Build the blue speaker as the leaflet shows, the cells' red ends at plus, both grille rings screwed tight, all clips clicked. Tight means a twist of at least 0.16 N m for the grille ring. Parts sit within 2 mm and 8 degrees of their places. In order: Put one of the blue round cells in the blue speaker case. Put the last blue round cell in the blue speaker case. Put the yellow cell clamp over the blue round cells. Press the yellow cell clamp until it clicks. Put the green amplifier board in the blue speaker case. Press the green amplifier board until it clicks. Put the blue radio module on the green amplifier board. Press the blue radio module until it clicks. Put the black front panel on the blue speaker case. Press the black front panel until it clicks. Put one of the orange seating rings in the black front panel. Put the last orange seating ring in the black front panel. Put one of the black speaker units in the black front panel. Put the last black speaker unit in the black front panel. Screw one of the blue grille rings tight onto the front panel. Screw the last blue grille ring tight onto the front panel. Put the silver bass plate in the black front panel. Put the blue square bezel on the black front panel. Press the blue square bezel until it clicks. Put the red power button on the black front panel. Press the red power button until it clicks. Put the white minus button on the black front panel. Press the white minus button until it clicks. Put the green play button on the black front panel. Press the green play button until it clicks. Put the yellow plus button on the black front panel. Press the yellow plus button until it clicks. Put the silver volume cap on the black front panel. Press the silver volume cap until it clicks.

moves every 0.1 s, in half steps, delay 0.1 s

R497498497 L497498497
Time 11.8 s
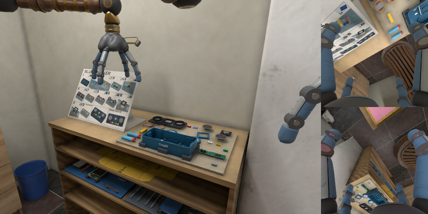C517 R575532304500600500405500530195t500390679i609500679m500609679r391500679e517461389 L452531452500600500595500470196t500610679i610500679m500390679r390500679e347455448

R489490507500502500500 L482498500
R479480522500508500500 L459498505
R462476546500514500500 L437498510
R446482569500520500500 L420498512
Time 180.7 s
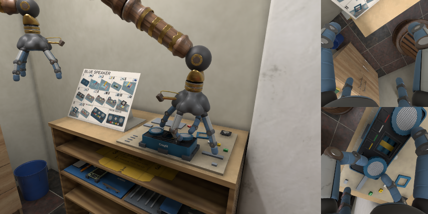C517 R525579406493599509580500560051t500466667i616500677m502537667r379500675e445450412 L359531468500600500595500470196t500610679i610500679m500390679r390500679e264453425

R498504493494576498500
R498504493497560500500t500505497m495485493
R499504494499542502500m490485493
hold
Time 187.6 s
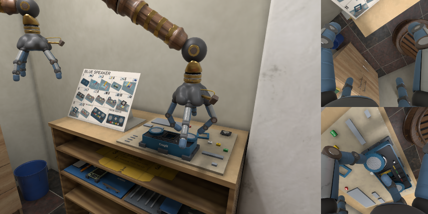C517 R528573406500600500401500511058t500461670i646500658m500539670r354500658e441447411 L359531468500600500595500470196t500610679i610500679m500390679r390500679e264453425

R501500496500408500500
R501500496501408498500
R501498498501408498500
R501498498500408500500
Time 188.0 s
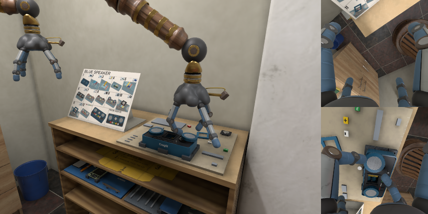C517 R528573406500600500418500442058t500461670i646500658m500539670r354500658e442445411 L359531468500600500595500470196t500610679i610500679m500390679r390500679e264453425

R501500498500406500500
R501500498500406500500
R501500496501408498500
R501500496501408498500
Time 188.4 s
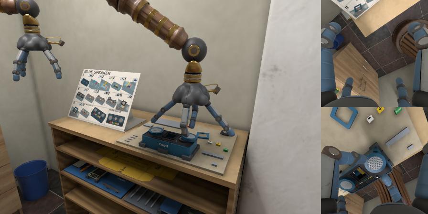C517 R528574406500600500478500402058t500461670i646500658m500539670r354500658e442445411 L359531468500600500595500470196t500610679i610500679m500390679r390500679e264453425

R500498497500408500500e508494499
R501498498500408500500
R503502497500412500500
R503504497500416500500
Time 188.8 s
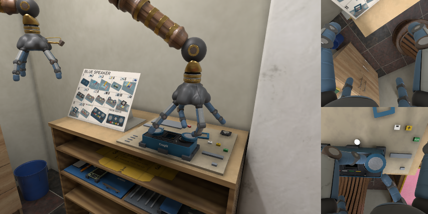C517 R528574406500600500548500412058t500461670i646500658m500539670r354500658e444443410 L359531468500600500595500470196t500610679i610500679m500390679r390500679e264453425

R503504497500430500500
R501504496500448500500
R500502497500470500500
hold
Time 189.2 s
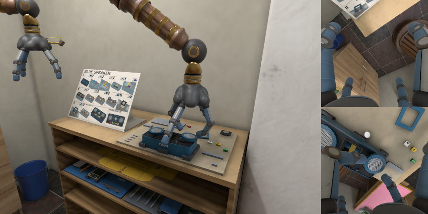C517 R528574406500600500579500439058t500461670i646500658m500539670r354500658e444443410 L359531468500600500595500470196t500610679i610500679m500390679r390500679e264453425

hold
hold
R507508495498504512500
R512514495496506520500
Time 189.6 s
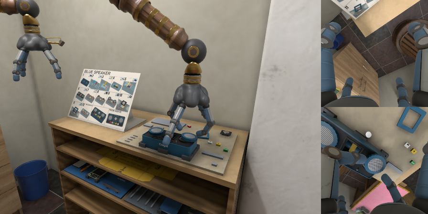C517 R528575406497600499579502438058t500461670i646500658m500539670r354500658e447444411 L359531468500600500595500470196t500610679i610500679m500390679r390500679e264453425

R511516496496504517500
R503516497498502512500
R498512499
R498508496500500503500
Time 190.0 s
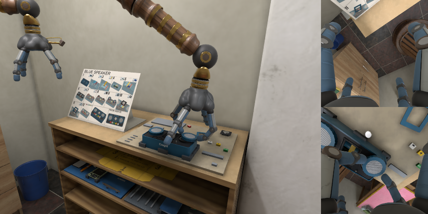C517 R529578406487599497577508437058t500461670i646500658m500539670r354500658e454446411 L360531468500600500595500470196t500610679i610500679m500390679r390500679e264453425

hold
R501504496
hold
hold
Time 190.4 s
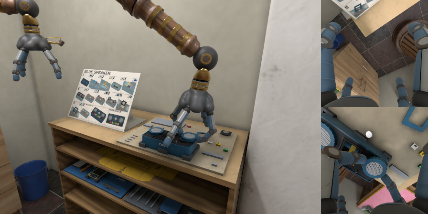C517 R529579405486599497577509437058t500461670i646500658m500539670r354500658e455448411 L359531468500600500595500470196t500610679i610500679m500390679r390500679e264453425

R501500498
Rt500501499
Rm500497496
Rm500495493
Rt500502499m500498500
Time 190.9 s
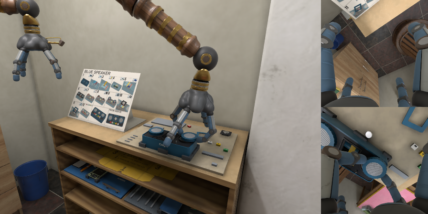C517 R529579405486599497577509437057t500461669i646500658m500537667r354500658e455448411 L359531468500600500595500470196t500610679i610500679m500390679r390500679e264453425

Rt500506497i498500502m500495501r504500503
Rt500510495i494500505m500491499r508500506
Rt500510495i490500508m500487495r508500506
Rt500509495m500486493r508500506
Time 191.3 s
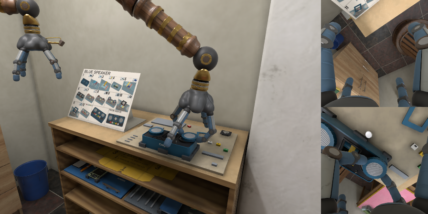C517 R529580406486599497577509437053t500464668i640500663m500537669r361500663e455448411 L359531468500600500595500470196t500610679i610500679m500390679r390500679e264453425

R501496498501500498500i492500506r508500506
R500494497501500496500i492500506r508500505
R493494496502500491500t500506497i492500505m500489495r508500505
R488492495503500487500t500508495i493500505m500489494r508500505
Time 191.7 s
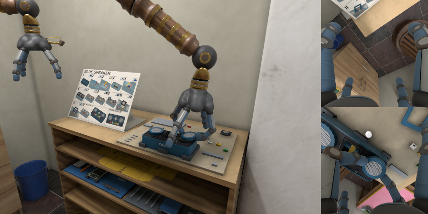C517 R528578405490599498577507437050t500465667i630500670m500534667r370500669e452446411 L359531468500600500595500470196t500610679i610500679m500390679r390500679e264453425

R484490494501500486500i495500503r507500504
R484492494503500487500t500510494i495500503r507500504
R488496495502500491500i499500500m499491495r507500504
R495498496501500496500t500510493i499500501r506500503
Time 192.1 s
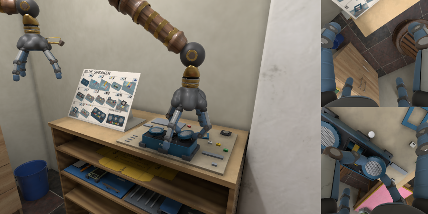C517 R525577405499600500577501437050t500464667i624500674m501534666r379500674e443444410 L359531468500600500595500470196t500610679i610500679m500390679r390500679e264453425

R501500496i498500501r506500503
hold
Ri501500499
Ri500500499
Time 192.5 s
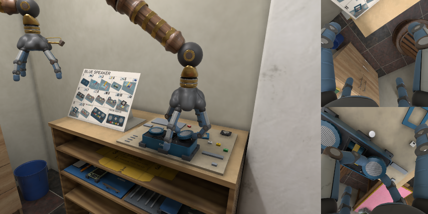C517 R525577405500600501577500437050t500465667i624500674m500535666r384500677e443444410 L359531468500600500595500470196t500610679i610500679m500390679r390500679e264453425

R500498497499502502500i498500500
R503500497502512507500
R505504497506524515500i494500503m499490496
R507506495508534519500e546518504
R507506495509540520500e546526504
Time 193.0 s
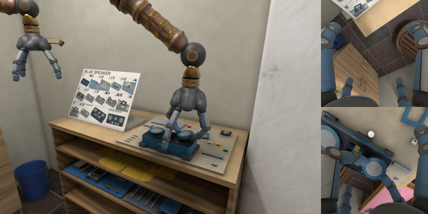C517 R525577405493600503568507427050t500465666i619500676m500535666r384500677e450445411 L359531468500600500595500470196t500610679i610500679m500390679r390500679e264453425

R504506495512540520500e551516501
R504506495510534516500
R501504496505522509500
R500502497503510503500
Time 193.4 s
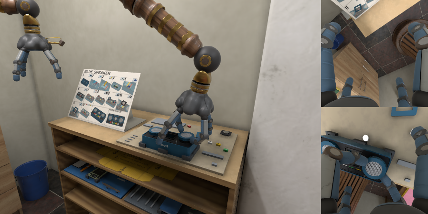C517 R526579405482597513544520412050t500465666i616500677m500535666r384500677e458446411 L359531468500600500595500470196t500610679i610500679m500390679r390500679e264453425

hold
hold
hold
hold
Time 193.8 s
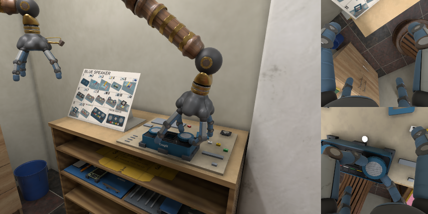C517 R525579405482597514541521411050t500465666i616500677m500535667r384500677e458446410 L359531468500600500595500470196t500610679i610500679m500390679r390500679e264453425

R503502497
hold
hold
R501500498
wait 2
Rt500507496i499500500m500492497
Rt500503499i499500500m500497499
R503496497t500500501i501500500m500500501
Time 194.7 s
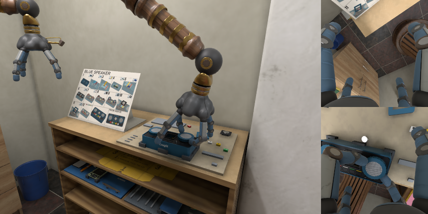C517 R526580405482597514542521411051t500465666i616500677m500535667r384500677e459446411 L359531468500600500595500470196t500610679i610500679m500390679r390500679e264453425

R501494498t500499501i501500500m500501502
R501494498t500498503m500502503
R500492497500498500500t500498503m500502504
R500490497497492495500t500498503i502500499m500502503r498500499
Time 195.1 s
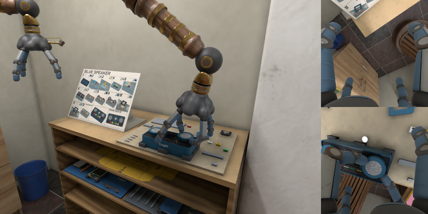C517 R526579405482597514542521411055t500463669i617500677m500537670r384500677e458445410 L359531468500600500595500470196t500610679i610500679m500390679r390500679e264453425

R498488499492482488500t500499502m500501502
R496488499488466483500i513500493r487500493
R493488502488454477500t500499500i517500490m500501500r480500488
R496492502491454480500t500498501i517500490m500501500r480500488
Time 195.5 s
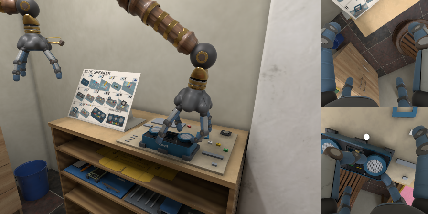C517 R525576405491599505560510421058t500462672i624500673m500539672r377500673e445446411 L359531468500600500595500470196t500610679i610500679m500390679r390500679e264453425

R498496499494462485500i515500489r484500489
R501498496498478490500i512500491m500501500r489500492
R503500497i505500495
Ri508500493r496500497
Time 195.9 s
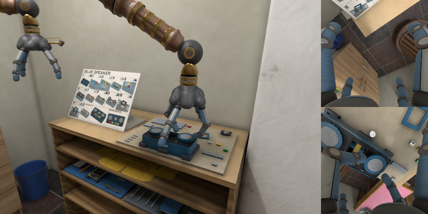C517 R525575405500600500578500437061t500460673i640500663m500540672r357500660e439447411 L359531468500600500595500470196t500610679i610500679m500390679r390500679e264453425

Ri505500496
R500500497499498502500t500502497i506500495m500498497r499500499
R500506497499490502500t500506497i502500498m500492497r501500501
R501512498496484502500t500501498i501500499m500499498r500500499
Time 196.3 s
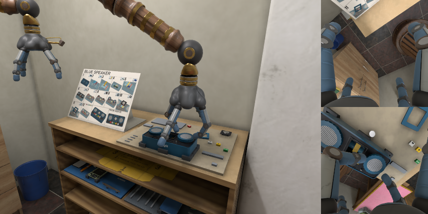C517 R525576405500600500579500438058t500461671i645500658m500539670r355500658e439448411 L359531468500600500595500470196t500610679i610500679m500390679r390500679e264453425

R501516498496486502500t500505498i499500500m500492497r501500500
R501514498497492503500t500510494i497500502m500485492r503500503
R503510497t500499500i504500496m500503500r497500497
R498510499t500495501i503500497r495500496
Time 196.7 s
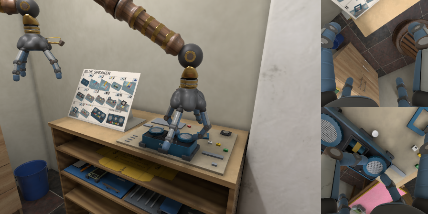C517 R525578405498600497584500445048t500467667i639500664m500534668r360500663e440450412 L359531468500600500595500470196t500610679i610500679m500390679r390500679e264453425

Rt500494502i507500493m501506501r495500495
Rt500494502i503500497
R501506498t500499500i503500497m500505503
Rt500501499
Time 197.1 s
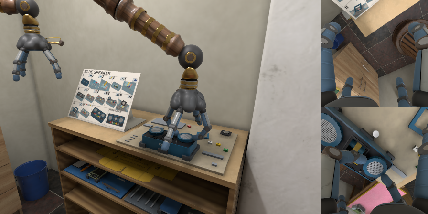C517 R525579405498600497584500445059t500461669i639500664m500539668r355500658e440451412 L359531468500600500595500470196t500610679i610500679m500390679r390500679e264453425

Rt500503498i507500493m500499500
Rt500507494m500498499
Rt500505496m500497499
Rt500504499i505500496m500490497r503500503
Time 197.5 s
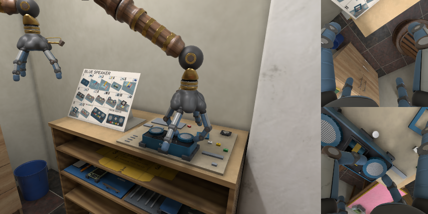C517 R525579405498600497584500445056t500465666i640500663m500540669r354500657e440451412 L359531468500600500595500470196t500610679i610500679m500390679r390500679e264453425

Rt500501502i502500498m500491497r505500504
Rt500500501i501500499r506500505
R500502497500504500500t500501500i499500501m500494498r506500505
R500504497500522500500t500502499i496500503
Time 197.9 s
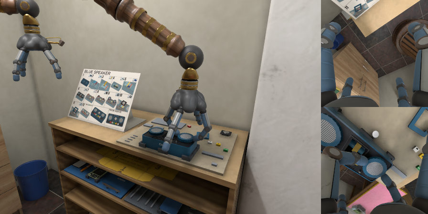C517 R525579405498600497583500445053t500465667i641500662m500538669r359500661e441451412 L359531468500600500595500470196t500610679i610500679m500390679r390500679e264453425

R501506498500546500500i497500503r504500503
R501506498500570500500i499500501r503500502
R501506496500586500500i499500501
R501506496499592502500i500501500m499493497r502500501
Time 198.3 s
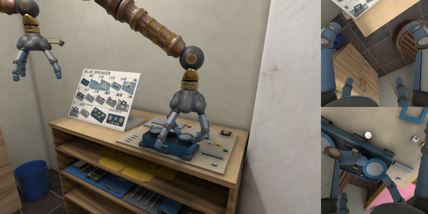C517 R525580405497600498554500416054t500465666i639500663m501538669r364500665e442451412 L359531468500600500595500470196t500610679i610500679m500390679r390500679e264453425

R503504497499594504500t500504499m499492497r502500502
R503504497499598507500m499491496r503500502
R502506494501602511500t500505499i499499501r504500503
R502506494501604508500t500505498i498499502m499490495r504500503
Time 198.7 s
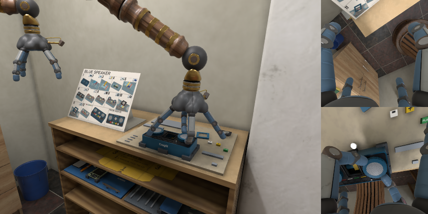C517 R525580405493600502483501402053t500465666i639501664m500538669r366500667e446450412 L359531468500600500595500470196t500610679i610500679m500390679r390500679e264453425

R499504494499604502500t500506498m500489495r504500503e504490498
R498504496495596496500
R497504497491586495500i498500501m501488495r504500502
R497506497488582495500t500504499m500492497
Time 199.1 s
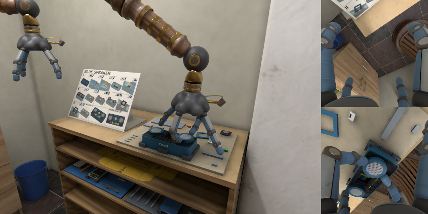C517 R525580405496600506419500441052t500465666i637500666m500537668r371500670e444448411 L359531468500600500595500470196t500610679i610500679m500390679r390500679e264453425

R498506499491582498500t500502500m499496499r499500499
R500506497493584499500i498500501r495500497
R500506497494586501500r494500496
R500504497499588502500i499500500m500494498r495500497
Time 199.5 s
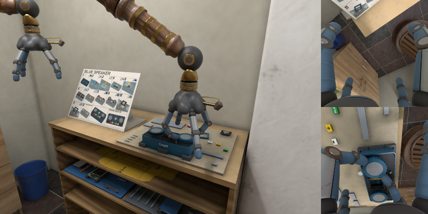C517 R525580405500600500400500501054t500464667i634500667m500538669r370500669e441449412 L359531468500600500595500470196t500610679i610500679m500390679r390500679e264453425

R500504497502590501500
R500506497502590501500t500504499i500500501m500492497r499500500
R498506499499590502500t500504498i499500501m500491496r502500501
R498506499500590503500t500505498i497500502m500490496r504500502
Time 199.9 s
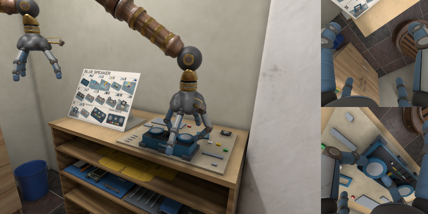C517 R525580405501600500424500565054t500465666i635500667m500538669r366500667e441449412 L359531468500600500595500470196t500610679i610500679m500390679r390500679e264453425

R498508499500590503500i499500500m500489496
R500508497499590507500i497500502m500490496r503500502
R501508498500590513500
R501508498501594514500t500506498i496500503m500488495r503500502
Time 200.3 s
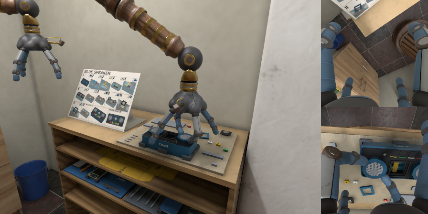C517 R525580405497600500484500599053t500465666i631500669m500538669r370500669e444450412 L359531468500600500595500470196t500610679i610500679m500390679r390500679e264453425

R503508497503600513500
R500508497504602508500t500508497i497500501m499486494r504500502
R500506497502600501500
R500506497498596499500t500509497i497500501m499484493r504500503
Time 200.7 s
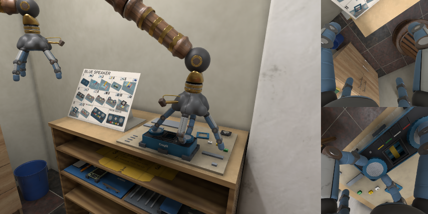C517 R525581405492600505557500582053t500465666i627500672m501538668r374500671e448448411 L359531468500600500595500470196t500610679i610500679m500390679r390500679e264453425

R498508499498590499500t500509496i496500502m499484492r504500502
R498508499498578499500t500509496i495500503m499483492r505500503
R500508497498562499500t500510496i495500503m499482491r505500502
R501504496501542498500t500510496i495500503m500481491r504500502
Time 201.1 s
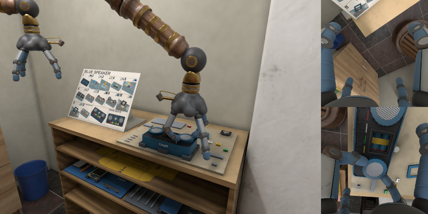C517 R525581405497600506593501537052t500466665i623500673m500537668r378500674e446447411 L359531468500600500595500470196t500610679i610500679m500390679r390500679e264453425

R501498496501520498500
R501496498i496500502r503500502
R501498498t500508497m499484493r502500501
Rt500505498i501500499m499491497r499500499
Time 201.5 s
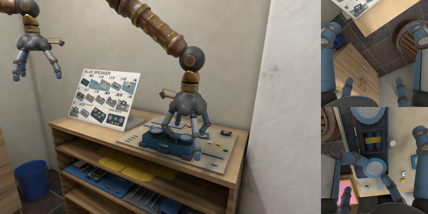C517 R525580405499600507598500518049t500466666i618500676m501535667r382500676e445445411 L359531468500600500595500470196t500610679i610500679m500390679r390500679e264453425

Rt500502499i506500497m499497499r494500497
Rt500501500i511500494m499499500r489500494
R500502497i505500498r496500498
R500496497t500501500i495500502m500499500r505500502
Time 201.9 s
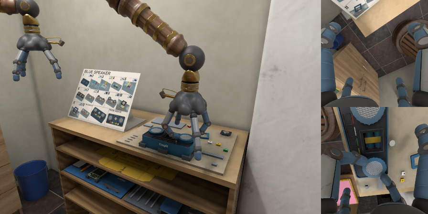C517 R525579405499600507598500518050t500466667i625500672m500535668r375500672e445445411 L359531468500600500595500470196t500610679i610500679m500390679r390500679e264453425

R500492497497490500500t500500501i492500504m500500501r508500504e497498500
R498488499490470497500t500499501m500501501e484502500
R500488500488446495500m500501501
R500494500493424496500t500498501i513500493m500501500r487500493
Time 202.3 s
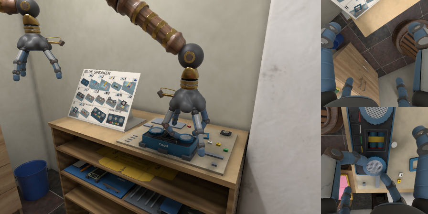C517 R525577405500600501591500541051t500465668i618500676m500536669r383500676e442445411 L359531468500600500595500470196t500610679i610500679m500390679r390500679e264453425

R501498498498412499500t500498501i519500489m500502500r480500488
R503500497500410500500t500498501i520500488r480500488
R501500496500410500500i515500489r484500489
R501500496500408500500t500499500i510500492m500501500r490500492e506498499
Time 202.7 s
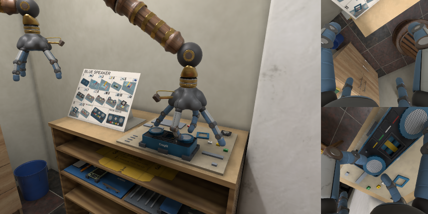C517 R525577405500600500552500586054t500463669i638500665m500537669r362500664e442445411 L359531468500600500595500470196t500610679i610500679m500390679r390500679e264453425

R500500497500408500500t500499500
R501500498500410500500r498500498
R501500498500410500500i505500496
R503500497500408500500i505500496r497500497
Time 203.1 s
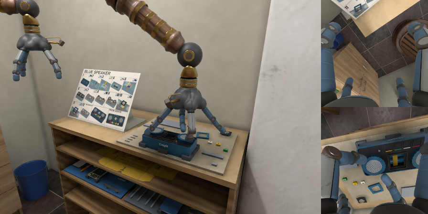C517 R525577405500600500474500597056t500462669i643500661m500538669r358500661e443444410 L359531468500600500595500470196t500610679i610500679m500390679r390500679e264453425

R503500497500408500500i503500497r495500496
R501500496501410498500e506496499
R500498497501410498500i502500498
R500498497500410500500
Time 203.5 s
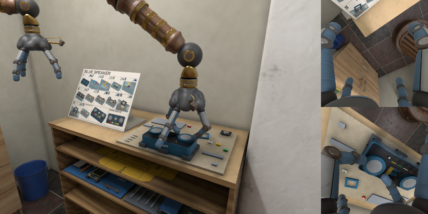C517 R525577405500600500417500555056t500462669i643500660m500538669r356500660e443442410 L359531468500600500595500470196t500610679i610500679m500390679r390500679e264453425

R501500498500408500500
R501500498500408500500
R503500497500410500500e506496499
R501500496500410500500
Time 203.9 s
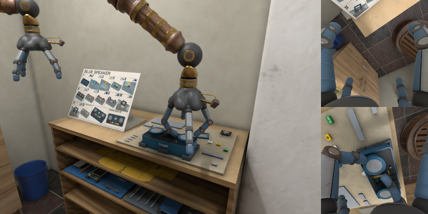C517 R525577405500600500400500496056t500462669i644500659m500538669r356500659e444442410 L359531468500600500595500470196t500610679i610500679m500390679r390500679e264453425

R501498496500408500500
R500498497501408498500
R501500498501410498500
R500500497500410500500
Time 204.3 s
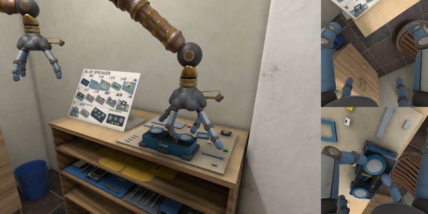C517 R525577405500600500434500425056t500462669i644500659m500538669r356500659e445440410 L359531468500600500595500470196t500610679i610500679m500390679r390500679e264453425

R503502497502412504500e503518505
R503504497504416511500e515528507
R503508497504428514500
R504510498503444513500
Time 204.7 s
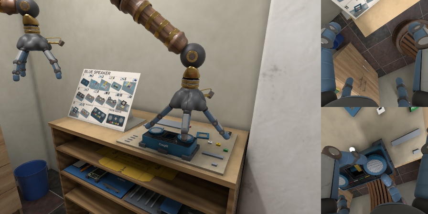C517 R525578405493600500492500400056t500462669i644500659m500538669r356500659e448443410 L359531468500600500595500470196t500610679i610500679m500390679r390500679e264453425

R505510497501466508500
R503508497
hold
R500502497500500500500
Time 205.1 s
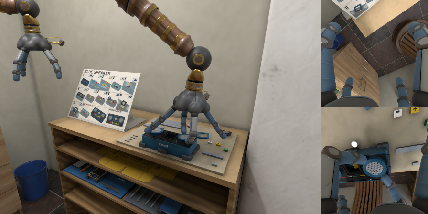C517 R525580405490599499507500400057t500462669i644500659m500538669r356500659e451445411 L359531468500600500595500470196t500610679i610500679m500390679r390500679e264453425

hold
hold
Ri502500498r498500498
Rt500506497i500501500m500492497r500500499
Rt500511494i496500503m500485493r504500503
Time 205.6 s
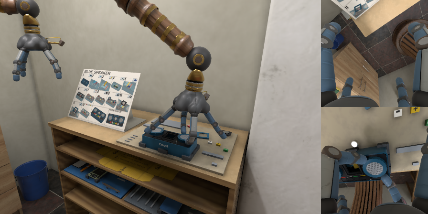C517 R525580405490599499508500400057t500462669i644500659m500538669r356500659e451445411 L359531468500600500595500470196t500610679i610500679m500390679r390500679e264453425

Rt500514492i493500506m500480490r507500506
Rt500512494i492500507m500483492r507500505
Rt500507497i495500504m500489495r504500503
Rt500503499m500492497r502500501
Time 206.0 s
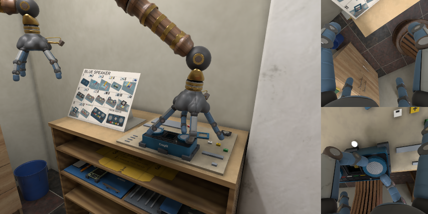C517 R525580405490599499508500400049t500466666i634500667m500535667r366500668e452445411 L359531468500600500595500470196t500610679i610500679m500390679r390500679e264453425

R501506498500514500500t500501500i500500499m500497499r501500501
R503508497500536500500i503500497r499500499
R501510496500558503500i505500496r498500498
R501510496500578503500r495500496
